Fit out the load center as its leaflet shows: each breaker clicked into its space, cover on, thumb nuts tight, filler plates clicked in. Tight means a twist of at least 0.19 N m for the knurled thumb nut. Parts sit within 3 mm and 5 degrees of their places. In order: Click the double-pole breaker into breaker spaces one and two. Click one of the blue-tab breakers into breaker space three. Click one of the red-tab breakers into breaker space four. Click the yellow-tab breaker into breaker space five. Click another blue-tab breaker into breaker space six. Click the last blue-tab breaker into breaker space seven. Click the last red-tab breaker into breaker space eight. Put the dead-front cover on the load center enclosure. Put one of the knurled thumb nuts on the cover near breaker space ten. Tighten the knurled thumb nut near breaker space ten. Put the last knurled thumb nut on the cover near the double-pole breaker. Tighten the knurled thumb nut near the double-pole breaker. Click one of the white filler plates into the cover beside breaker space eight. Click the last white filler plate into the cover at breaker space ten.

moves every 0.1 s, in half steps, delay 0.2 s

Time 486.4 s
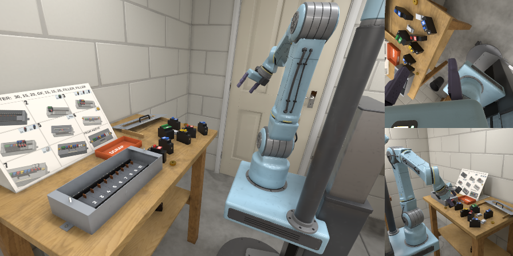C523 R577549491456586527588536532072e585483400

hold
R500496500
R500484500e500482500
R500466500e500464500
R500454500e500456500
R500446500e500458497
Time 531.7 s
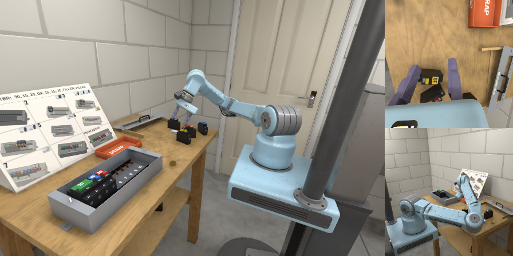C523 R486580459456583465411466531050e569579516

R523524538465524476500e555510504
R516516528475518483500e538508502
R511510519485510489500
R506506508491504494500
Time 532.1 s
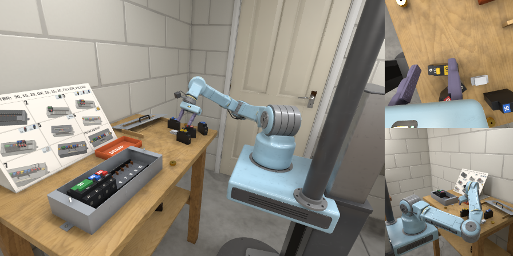C523 R491586468462578450417494555050e581581518

hold
hold
hold
R498504501503502500500
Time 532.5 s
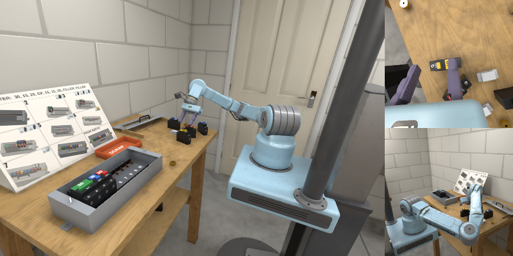C523 R493587470463576447418500558050e582583517

R498510501e507492502
R497520502500502500500e512488503
R495528504500504500500e513498501
R495534504500504500500e514504499
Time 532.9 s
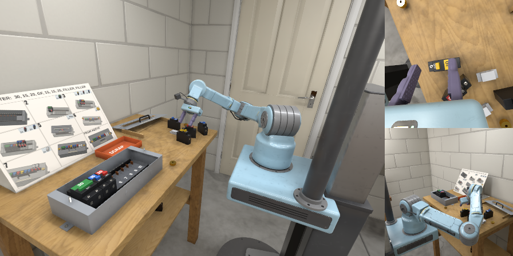C523 R492589470462577448419500559050e583581518

R497536502e516498501
R500532503500502500500e513498501
R501524502e506508498
R500514500e504508499
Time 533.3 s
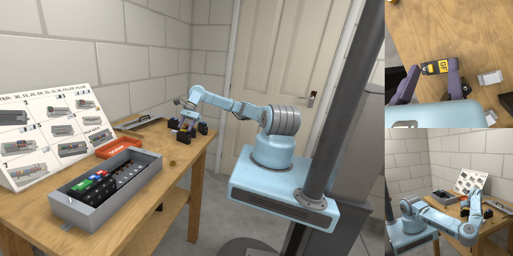C523 R491597470461577449420500561050e586581518

R500508500500500500460e502504499
R502504499500500500460
R503502498500500500460
R503502498500500500490
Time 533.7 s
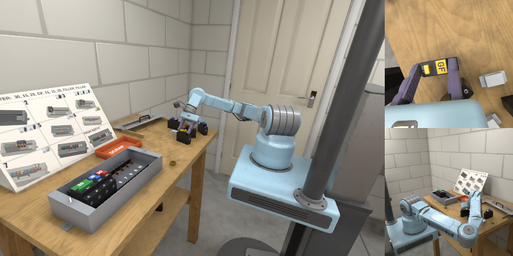C523 R491599470461577449421499561044e586583517

R502502499500500500490
R502502499500500500490
hold
hold
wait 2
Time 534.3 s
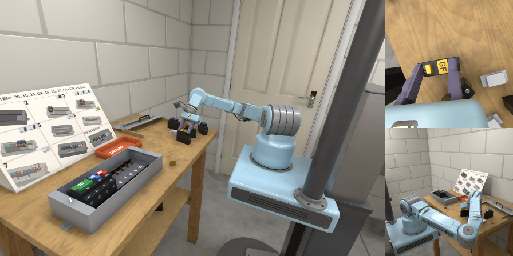C523 R492599470460576449421499561043e587583517

R499494498
R499484498
R500464500
R502446499
R499432496e482460506
R495430489e476460505
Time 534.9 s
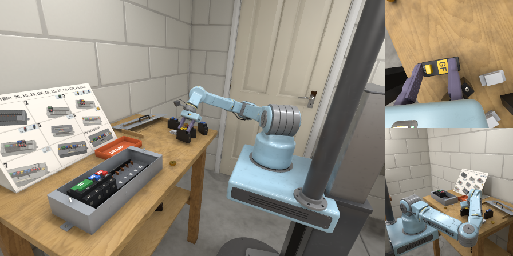C523 R492593470461577449421499561043e586577518

R484436475500498500500e460460502
R473446456500496500500
R458466432500494500500
R447480415500494500500e407484488
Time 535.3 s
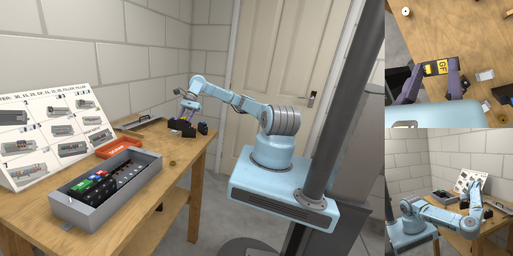C523 R490579466461577449420500560043e578569519

R440490400498494501500e393490479
R436496396498492501500e387492471
R436498396500492500500e387490464
R436500396500492500500e389488457
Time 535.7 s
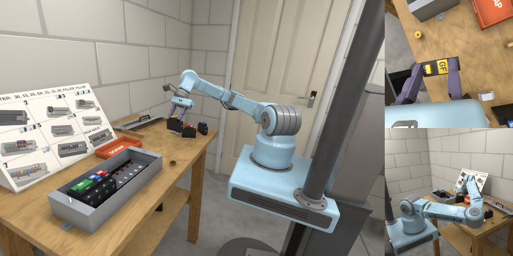C523 R478575447464577447417500556043e556566515

R437500393498492501500e391492449
R435500394498492501500e396492442
R435500394500492503500e398490436
R434500392501492502500e400488427
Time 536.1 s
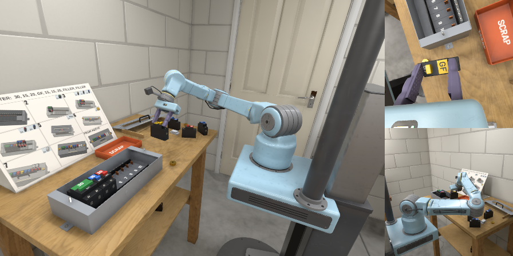C523 R464575424467577445414500551043e533563504

R436500396500492500500e407488424
R436498396498494501500e413488418
R440502400498494501500e421494416
R443508405500494500500e434494420
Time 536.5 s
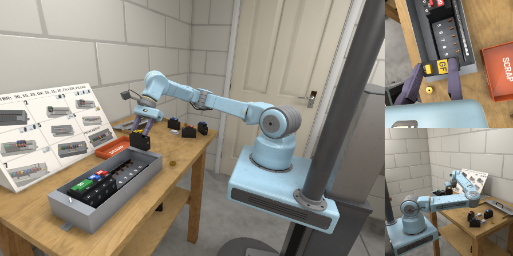C523 R450575401471577443411500546043e512561487

R453512425500494500500e448500432
R463512443
R476512463498498501500
R486508481500498503500
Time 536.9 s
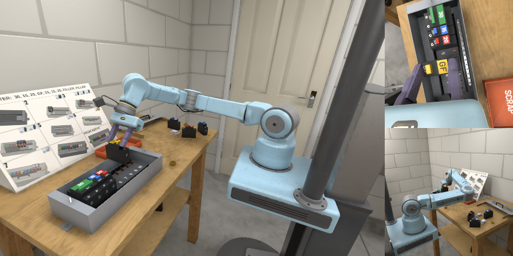C523 R439577382473577442409500542043e500560471

hold
R497500500
hold
hold
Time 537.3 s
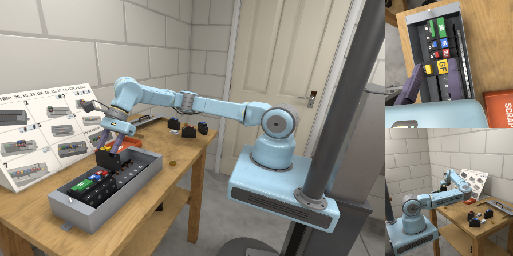C523 R437578378473576441409499541043e499561469

R503504500
R503510500
R502522499
R502530499500500497500
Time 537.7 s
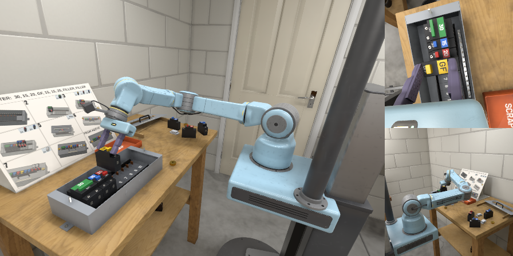C523 R437580378473576441409499541043e499561469

R502536499
R502538499
R499536498e502528499
R499530498e502528499
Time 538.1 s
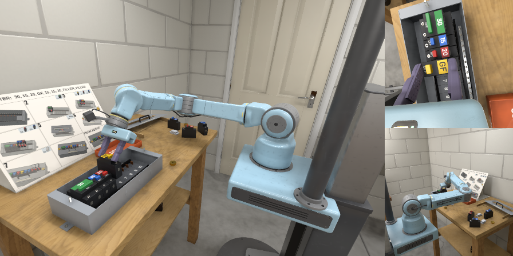C523 R437587377474577442409500541043e499565469

R500526497
R500522500
R500520500
R500520500
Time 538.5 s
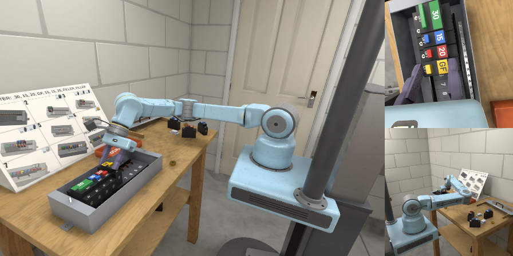C523 R437593377474577442409500541043e500570469

R500516500
R501512502
R500512500500500500500
R500512500
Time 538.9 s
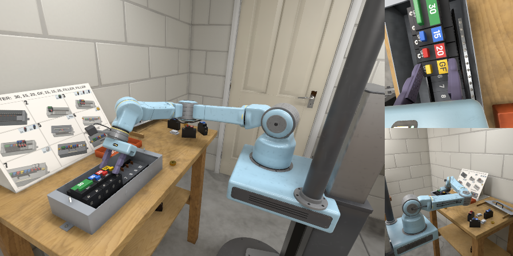C523 R437596377474577442409500541043e500572469

R500510500
R500506500
R500504500
R500502500
R500500500
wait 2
R498502501500500500514
R498500501500500500507
hold
R498498501
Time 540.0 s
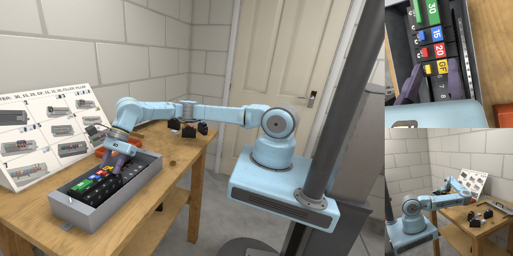C523 R437596377474577442409500541051e500572469

R498494501
R499486498
R499472498
R500460500e496476498
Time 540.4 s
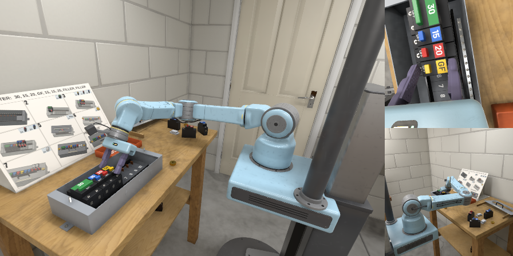C523 R436594377474577442409500541050e500570469

R501446502e496468498
R500436500e496460495
R500426500e495452494
R500426500e495450494
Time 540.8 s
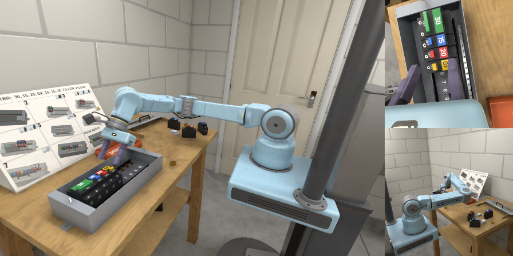C523 R436583377474577442409500541050e499563469

R500432500e497456492
R499440498e497460492
R499456498e498472494
R502474499e499482496
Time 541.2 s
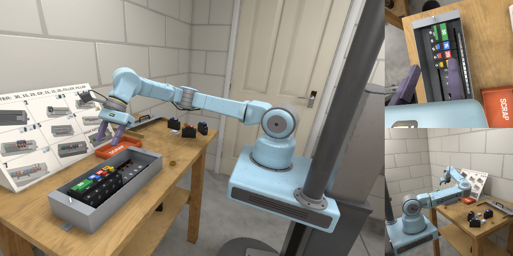C523 R436568377474577442409500541050e498554467

R500490500
hold
hold
hold
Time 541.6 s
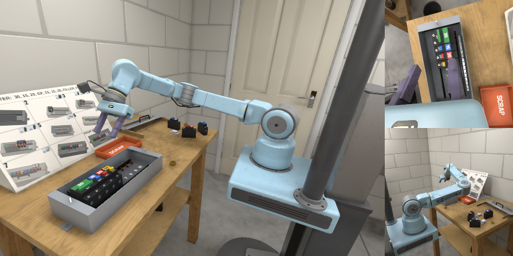C523 R436565377474577442409500541050e498551467

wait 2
R502502499503500500500
R500506497
R501508494506500501500e499486496
R501510494507500500500e501474494
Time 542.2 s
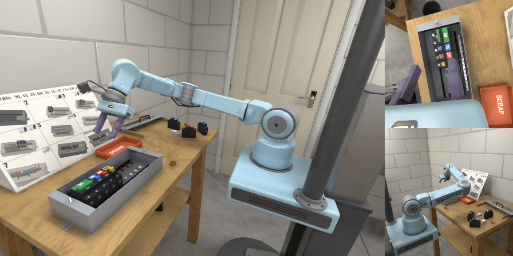C523 R437565377473577442409499541050e498551466

R502510493508500501500e501472494
R499514496511500502500e500474493
R499516496513500501500e500466490
R499518496513502501500e502462489
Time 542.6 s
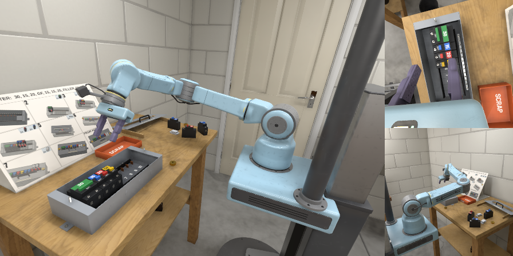C523 R437568376473581448409495541050e498545465

R500520500514502502500e503456488
R500522503517502503500e505454486
R498520507518502501500e505452484
R495520514518504501500e509446481
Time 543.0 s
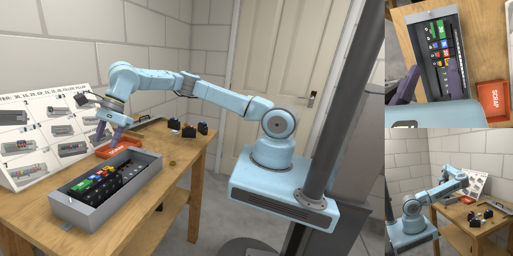C523 R436572376471586457409490541050e499536462

R493520520520506503500e513438481
R493518528520506503500e515438479
R490514534521508505500e516440478
R487512544521510505500e519440479
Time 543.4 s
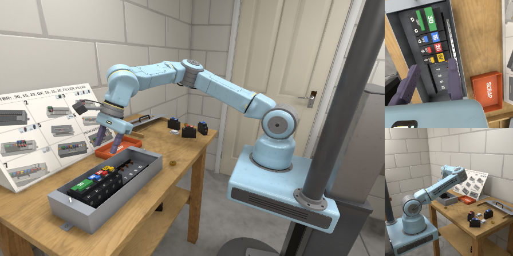C523 R435576380468590471411482542050e501524458

R486506552520512507500e522436476
R485500561520514507500e528432474
R488496568520514507500e530432473
R497496574518514501500e534436475
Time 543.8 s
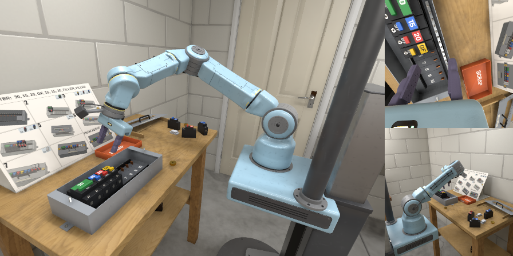C523 R432578391461591488416471546050e506510453

R515502581515512497500e537440480
R524504587512514493500e540442483
R528500593510516493500e543444484
R529494598508520494500e546444481
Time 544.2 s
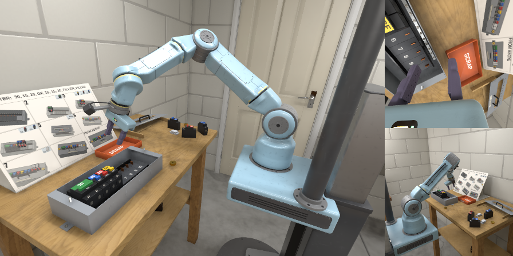C523 R434578408462592503421466551050e514497449

R532486601506522498500e547446480
R533478602506524501500e549448482
R535470606504526502500e551452482
R538464606504528505500e553454481
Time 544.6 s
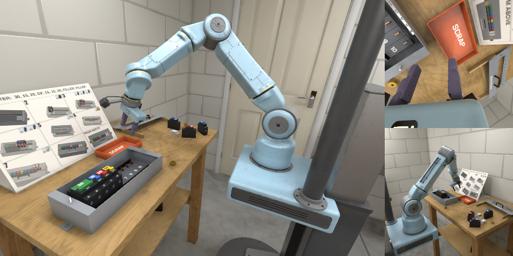C523 R440575430464593513429464561050e524485445

R539458605503528508500e555456480
R541452604503528510500e555458480
R546454597500528510500e553462481
R554468584496528508500e547470486
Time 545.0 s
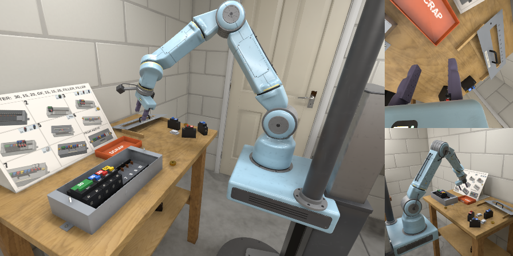C523 R449566453463590522446459573050e536476441

R558488569491526504500e539478492
R555504552488522501500e529486496
R552510541488518501500e523490498
R550510535490518503500e522490499
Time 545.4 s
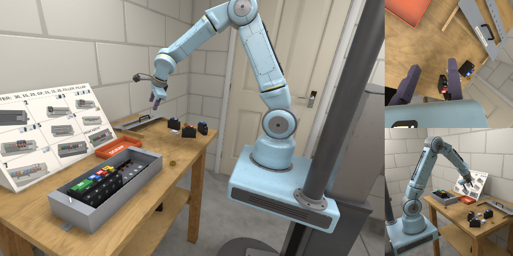C523 R460563468464590524462462585050e545471439

R546510533490518503500e520490500
R545508531491516501500e517492500
R540506528492514503500e516494498
R536504526492514503500e514494499
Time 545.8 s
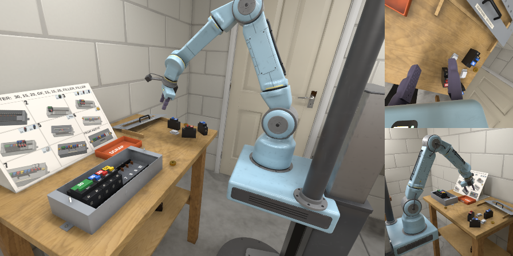C523 R471565475465591522474468591050e549469439

R531502522495514504500
R530502520497512502500
R525502517497510502500
R521502515497510502500e506498498
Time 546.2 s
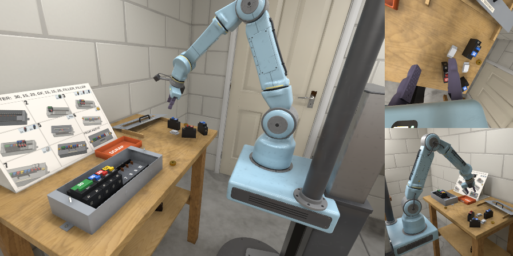C523 R478565480465591522484471595050e552468439

R515502511497508502500e504498495
R512500506
R506500505500502500500
R502500503500502500500
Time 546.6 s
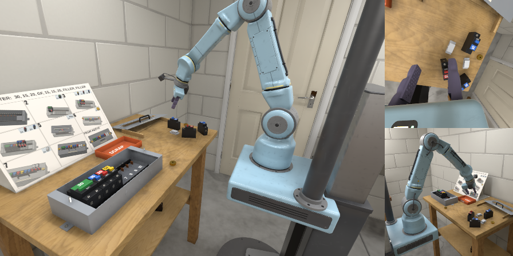C523 R481565483465591522490473596050e554467439

hold
hold
hold
R508506504497498502500
R517510510494494505500
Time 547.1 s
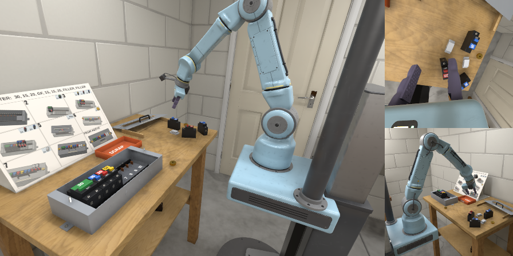C523 R482565483465591522491473596050e554467439

R527516517490490507500
R534522520489488508500e530504548
R537522523489488508500e532506551
R539524523487488509500e537510557
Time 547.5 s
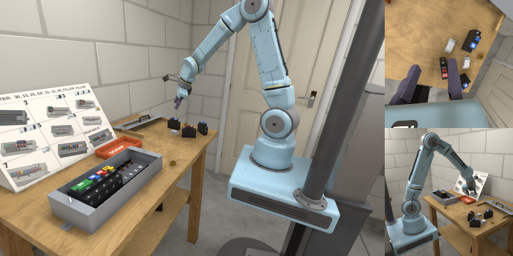C523 R486568486460591515487478597050e559468447

R540524525485486511500e542514564
R540524525485486511500e543516563
R543526528487484512500e544520564
R552530531485482516500e549528571
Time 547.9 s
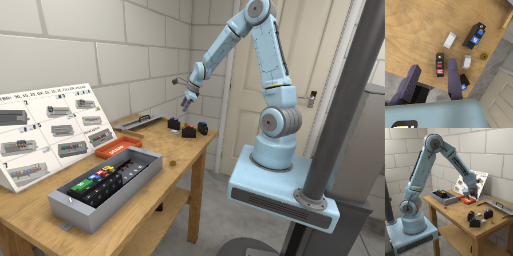C523 R494573491453588502479486597050e567470460

R559534536481482519500e559536578
R560534538481480521500e569546584
R559534536484482522500e569552581
R555530534486484518500e564550570
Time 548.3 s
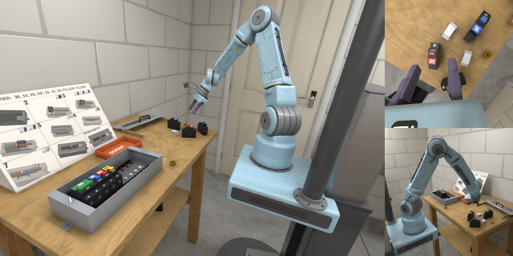C523 R506580498444581485468495595050e579478476

R544524527489486515500e552544554
R530518518491490511500e536534536
R517510510495494506500
R506504505
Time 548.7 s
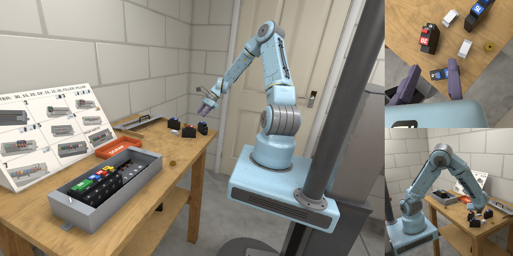C523 R517586505436571471458499591050e590487488

hold
hold
R499506498
R500512497
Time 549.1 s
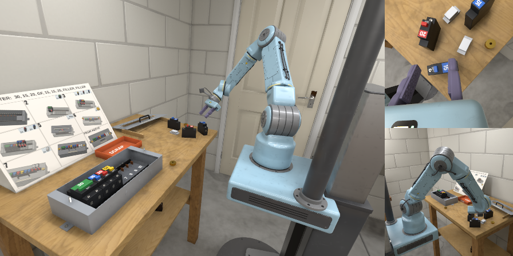C523 R518587506435569469456500590050e591488489

R502522499
R503530498
R503536498
R502536499
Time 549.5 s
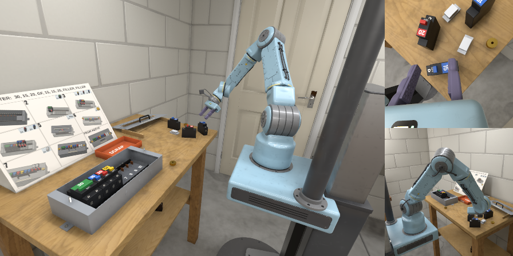C523 R518590506435570469456500590050e592491492

R500530500
R500526500
R502518499
R502510499500500500460
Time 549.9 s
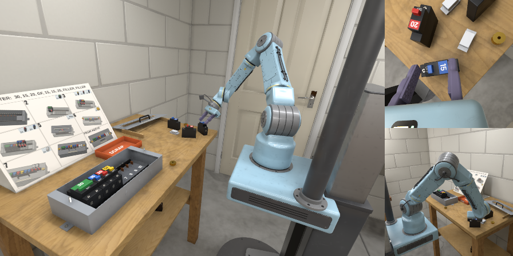C523 R519597505435570469456500590050e592496496

R500504497500500500460
R500500497500500500460
R500500497500500500490
R502500499500500500490
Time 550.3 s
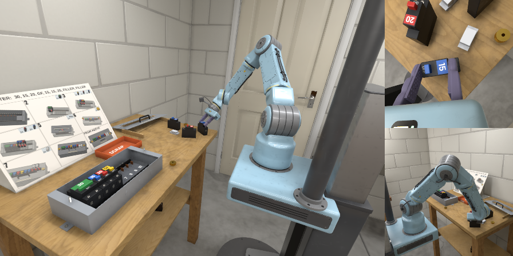C523 R519599505435570469456500590044e592497497

R502500499500500500490
R500500500
hold
hold
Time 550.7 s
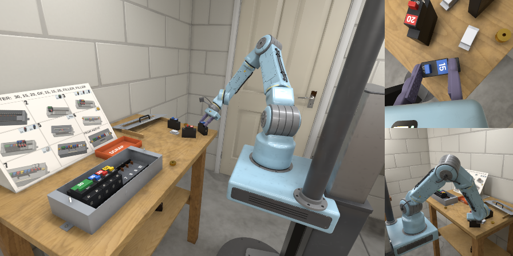C523 R519599505435570469456500590043e592497497

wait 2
R500492500
R500482500
R500464500
R500448500
R498436497
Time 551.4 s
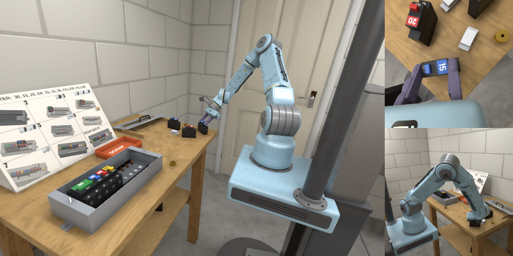C523 R519597505435570469456500590043e592494494

R496432491500498500500e497454455
R485436476500496500500e493458456
R472446458500492500500e485464459
R456462436500488500500
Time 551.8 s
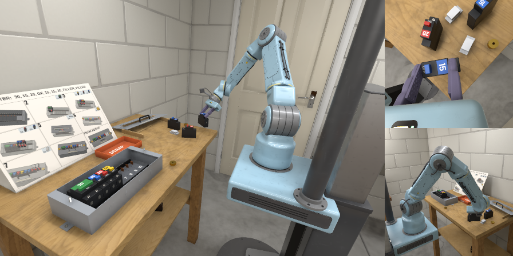C523 R518583503436570469456500590043e591484484

R445478419500486500500
R439490406498486501500
R434496400498484501500
R433498398500482500500
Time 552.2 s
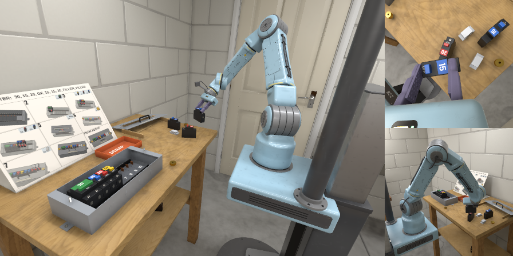C523 R508576488439570463448500585043e584479478

R432498396500482500500e449500491
R433498398500484500500e448504493
R435500397499484498500e441506494
R434500400500482500500e436506490
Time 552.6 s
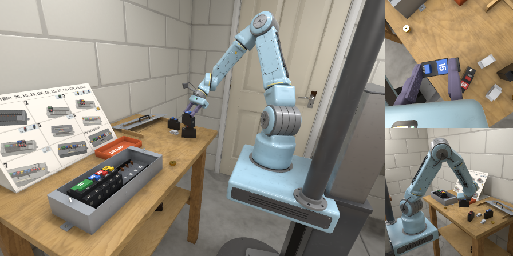C523 R494575466444570455438500578043e572478476

R432498401500482500500e432508485
R433498398500484500500e429510480
R433498398500484500500
R434498400498482501500
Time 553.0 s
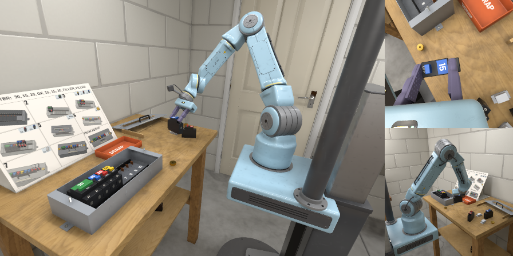C523 R479576444450570449428500570043e558480472

R433500398498482501500
R433500398500484500500
R433498398500484500500
R433498398500484500500
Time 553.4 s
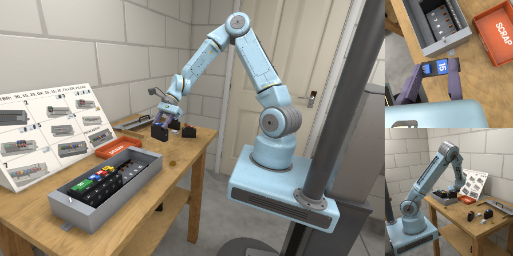C523 R465576422457570442420500560043e540483464

R435500401500484500500
R438502404500484500500
R441504412501484502500
R449508426501488502500e447532457
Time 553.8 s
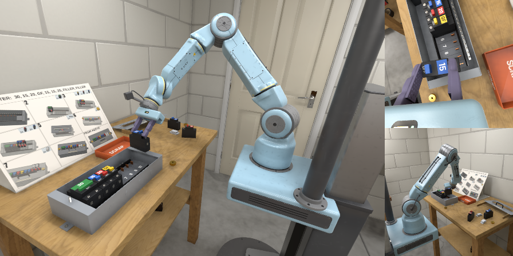C523 R451576400465570438413500549043e525487451

R462512444498492501500e457530472
R477510465498494501500e471522481
R489506481
R495502494
